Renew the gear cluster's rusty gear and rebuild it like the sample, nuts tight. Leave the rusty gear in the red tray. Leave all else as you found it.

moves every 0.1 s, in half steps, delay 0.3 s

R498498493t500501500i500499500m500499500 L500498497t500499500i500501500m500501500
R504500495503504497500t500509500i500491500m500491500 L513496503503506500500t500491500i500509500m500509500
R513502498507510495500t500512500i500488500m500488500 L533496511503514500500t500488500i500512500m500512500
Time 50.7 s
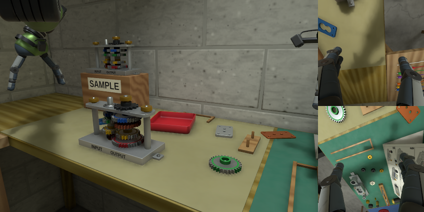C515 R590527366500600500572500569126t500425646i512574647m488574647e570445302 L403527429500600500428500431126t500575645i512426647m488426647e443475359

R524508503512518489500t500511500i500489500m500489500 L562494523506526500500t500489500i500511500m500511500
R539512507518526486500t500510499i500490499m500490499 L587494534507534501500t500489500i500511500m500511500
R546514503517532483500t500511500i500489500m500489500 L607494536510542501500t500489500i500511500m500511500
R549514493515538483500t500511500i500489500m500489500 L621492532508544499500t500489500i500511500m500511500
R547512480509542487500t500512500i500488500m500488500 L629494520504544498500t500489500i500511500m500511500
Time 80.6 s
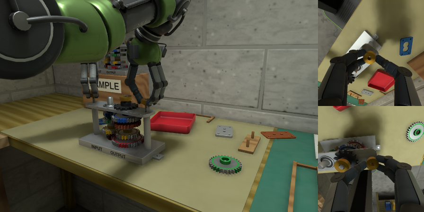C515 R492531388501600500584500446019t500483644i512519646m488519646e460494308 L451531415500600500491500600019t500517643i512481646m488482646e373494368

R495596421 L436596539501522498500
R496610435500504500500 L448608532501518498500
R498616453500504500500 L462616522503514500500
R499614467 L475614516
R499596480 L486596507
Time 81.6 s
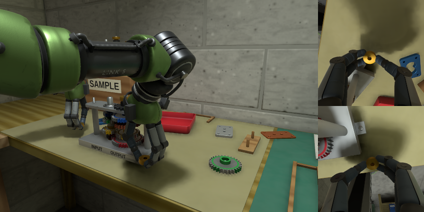C515 R491564366500600500580500441019t500483644i512519646m488519646e447493294 L433564427500600500515500599019t500517643i512481646m488482646e361494362

hold
hold
R498500499t500524489i500477490m500478491 L498500499t500479490i500520491m500520491
R498498499t500508497i500492498m500492498 L498496499t500493498i500507498m500507498
R498496499t500499500i500501500m500501500 Lt500501500i500499500m500499500
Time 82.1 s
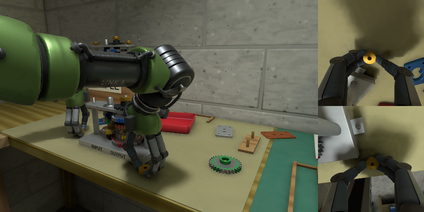C515 R491567366500600500580500441019t500483644i512519646m488519646e447493294 L433568427500600500515500599019t500517643i512481645m488482646e361494362

Rt500498500i500502500m500502500 Lt500502500i500498500m500498500
Rt500498500i500503500m500504500 Lt500502500i500497500m500497500
Rt500497500i500504500m500504500 Lt500503500i500496500m500496500
Rt500493500i500507500m500507500 Lt500506501i500494500m500493500
Rt500493501i500505500m500505500 Lt500507501
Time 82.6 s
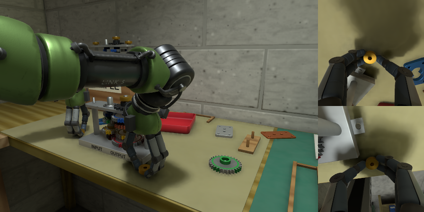C515 R491567366500600500580500441023t500480644i512521647m488520646e447493294 L433567427500600500515500599023t500520644i512479646m488480646e361494362

Li500497501m500496501
Lt500503501
hold
R500500500t500499500 Lt500501501
R502500501 L500500500
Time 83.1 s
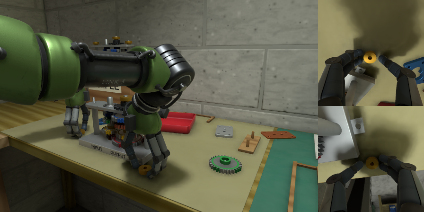C515 R491567366500600500580500441037t500473645i512527647m488527646e447493294 L433567427500600500515500599037t500527644i512473646m488473646e361494362

L502500501
hold
hold
hold
R498478499t500495500i500505500m500505500 L498480499t500505500i500496500m500496500
R498452499500502500500 L498458499t500515500i500488500m500486500
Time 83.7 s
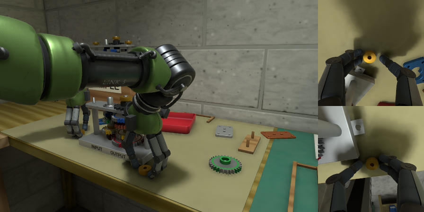C515 R491567366500600500580500441039t500472645i512527647m488527646e448493294 L434567427500600500515500599039t500528646i512473647m488472647e361494363

R497422500500510500500 L498430499501502498500t500521500i500480500m500480500
R496400502500520500500 L497410497500506500500t500516500
R492384512500530500500 L496394499500510500500
R489380522500536500500 L492384501500512500500
R484388534500542500500 L487382502500516500500m500499500
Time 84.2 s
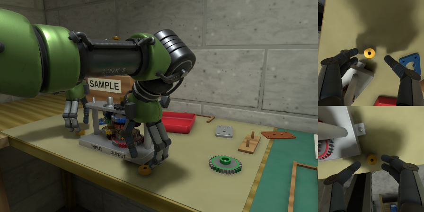C515 R491556367500600500577500437048t500467645i512532647m488532646e446493293 L434558427500600500516500599073t500546646i512457647m488456647e360494362

R479400542500544500500 L482382505500518500500
R475418553500546500500 L476386509500520500500
R474432560500548500500 L472392510500522500500
R472446566502548501500 L472410510500522500500
R469454569502548501500 L474432509500518500500
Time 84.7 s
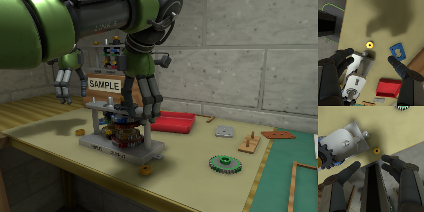C515 R489535373501600500558500419048t500467645i512532647m488532646e446493291 L431536428500600500526500597079t500549646i512453647m488452647e358494360

R468462570502546501500 L482460505500512500500
R468464570502546501500
R469466566500544500500
R471472560501540498500
R479488545501530498500
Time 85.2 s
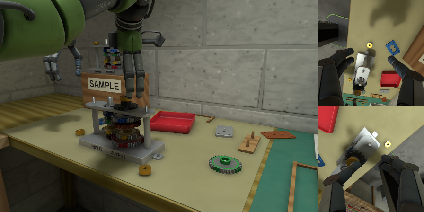C515 R483525387500600499527499404048t500467645i512532647m488532646e453494294 L427520430501600500538500593079t500549646i512453647m488452647e359494360

R486504528503520500500
R492516512
R496518502
hold
R498506499500500500500
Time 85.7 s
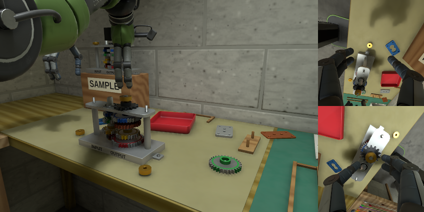C515 R478522398500600500503500400048t500467645i512532647m488532646e457494301 L427520430500600500538500592079t500549646i512453647m488452647e359494360

R498502499
hold
hold
hold
R500516497t500502500i500498500m500499500
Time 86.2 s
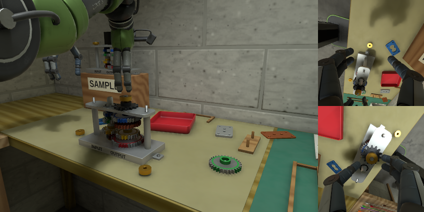C515 R478524398500600500503500400048t500467645i512532647m488532646e457494301 L427520430500600500538500592079t500549646i512453647m488452647e359494360

R500534497t500507499i500494499m500495500
R500546497t500503500i500498500m500498500
R498542499t500513497i500490498m500490498
R498528499t500499500i500500501m500500501
R498514499t500498501m500500501
Ri500504501
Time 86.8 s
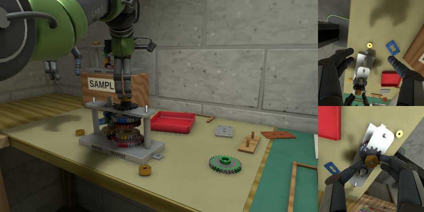C515 R478530398500600500503500400041t500471645i512528646m488529646e457494300 L427520430500600500538500592079t500549646i512453647m488452647e359494360

Rt500502501i500496500m500496500
Rt500511500i500492500m500489500
Rt500504499i500496499m500497499
Rt500515495i500487497m500488497
Rt500525488i500479492m500479492
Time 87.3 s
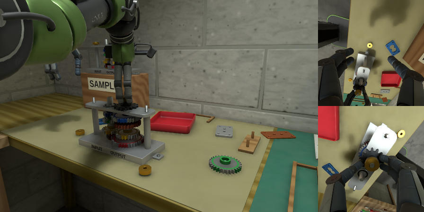C515 R478532398500600500503500400037t500473645i512526647m488526647e457494299 L427520430500600500538500592079t500549646i512453647m488452647e359494360

Rt500533482i500473489m500471488
Rt500527486i500479491m500476490
R498498499500496500500t500524490i500481493m500478492
R498496499502492501500t500527487i500478491m500475490
R498496499502486501500t500530484i500475489m500472488
R498496499502480501500t500526488i500479492m500476491
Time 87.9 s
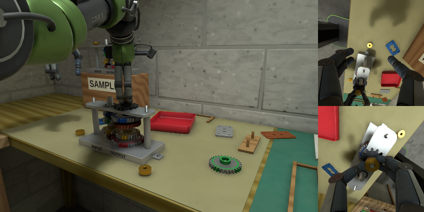C515 R478533398500600500503500400024t500480643i512520646m488522646e457494299 L427520430500600500538500592079t500549646i512453647m488452647e359494360

R498496499500478500500t500522491i500482494m500480493
R498498499500476500500t500524490i500481493m500478492
R498498499501476498500t500527487i500477491m500476490
R500498497501474498500t500530485i500474489m500474489
R500498497500474500500t500531484i500473488m500473488
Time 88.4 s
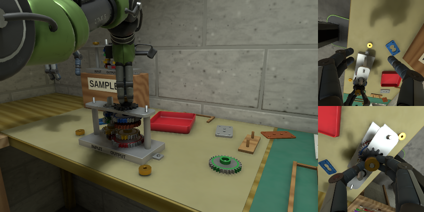C515 R478533398500600500513500401024t500480644i512520646m488521646e457494299 L427520430500600500538500592079t500549646i512453647m488452647e359494360

R501498498500474500500
R501498498500474500500
R501498498502474501500
R501498498502474501500
R501498498500472500500
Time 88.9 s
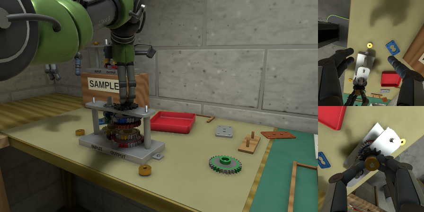C515 R478533398500600500530500405023t500480643i512520646m488520646e457494301 L427520430500600500538500592079t500549646i512453647m488452647e359494360

R501498498501470498500
R501498498501468498500
R500498497500466500500
R501498498500464500500
R501498498500462500500
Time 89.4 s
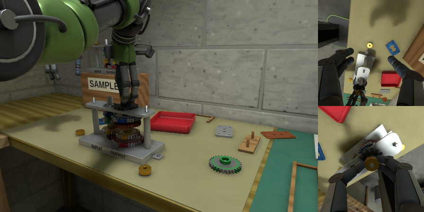C515 R478533398500600500547500412023t500480643i512520646m488520646e457494303 L427520430500600500538500592079t500549646i512453647m488452647e359494360

R501498498502460501500
R501498498502458501500
R501498498500460500500
R501498498500464500500
R501498498500472500500
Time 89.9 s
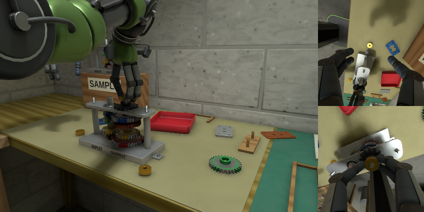C515 R478533398500600500568500427023t500480643i512520646m488520646e459495306 L427520430500600500538500592079t500549646i512453647m488452647e359494360

R501498498500482500500
hold
hold
hold
R508496494t500524489i500479491m500479491
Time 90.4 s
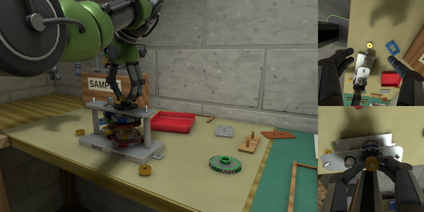C515 R478533398500600500584500445023t500480643i512520646m488520646e460494310 L427520430500600500538500592079t500549646i512453647m488452647e359494360

R515494489t500509497i500493498m500493498
R520494486t500499500i500501500m500501500
R526494480t500500499i500503500m500503500
R529496459t500501499i500506500m500505500
R530496436t500503498i500506500m500506500
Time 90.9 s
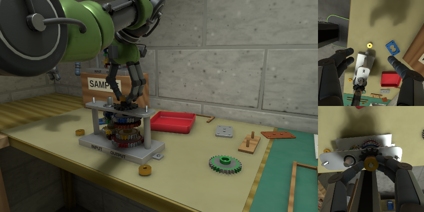C515 R478532397500600500585500447025t500477644i512518646m488519646e460494310 L426520431501600500538500592079t500549646i512453647m488452647e359494360

R529498424t500503499i500509501m500509501
R531500431t500510499i500508501m500508501
R531500477t500513499
R524500524
R515500561t500501500
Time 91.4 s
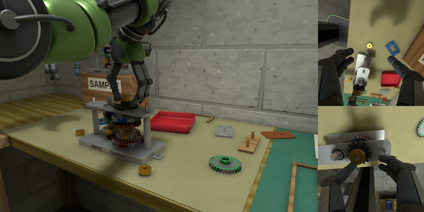C515 R482531388500600500585500447049t500460645i512526646m488526646e458495305 L426520431501600500538500592079t500549646i512453647m488452647e359494360

R508498579t500498501
R501498578t500490502
R490502560t500484504
R480502517t500482504
R479500476t500490502 L496498499500500500500
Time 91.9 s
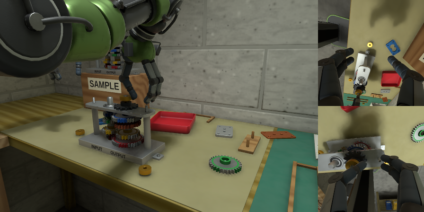C515 R488531394500600500584500446032t500481642i512530647m488530647e461494310 L427520430500600500538500592079t500549646i512453647m488452647e359494360

R479496442t500499500
R484498424t500504499
R491500420t500510499
R501500432t500519498
R515500471t500523498 L502498494
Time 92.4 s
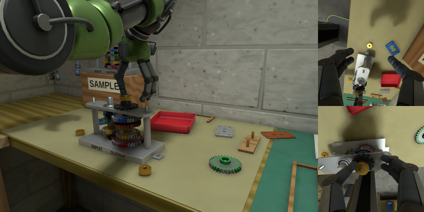C515 R484531396500600501584500446058t500455647i512531647m488530647e461494312 L426520431500600500538500592079t500549646i512453647m488452647e359494360

R521500516t500519497
R520500553t500505499
R514498571t500497501
R506498575t500488503
R495500563t500482504
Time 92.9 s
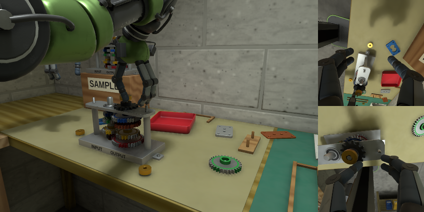C515 R485531388500600500584500446038t500476644i512531647m488530647e458495305 L427520430500600500538500592079t500549646i512453647m488452647e359494360

R484502524t500479504
R477502480t500482503
R479498445t500497501
R484498424t500504500
R491500423t500511499
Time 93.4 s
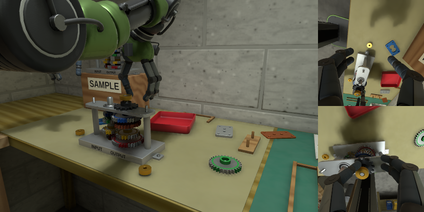C515 R486531400500600499584500446048t500466646i512531647m488530647e463494315 L427520431500600500538500592079t500549646i512453647m488452647e359494360

R501500432t500519498
R514500472t500523498
R521500516t500519497
R520500553t500504499
R514498571t500496501
